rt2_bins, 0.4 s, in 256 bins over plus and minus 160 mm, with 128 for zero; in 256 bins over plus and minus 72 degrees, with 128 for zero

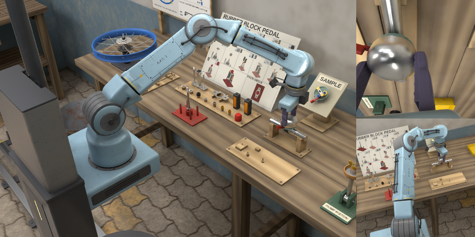R 598 -331 916, 0 1 -100, 98 22 0, 55. Camera -432 -1065 1768, 49 66 -57, 77 -63 -7

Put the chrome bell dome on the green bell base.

0 123 110 128 128 128 38 77
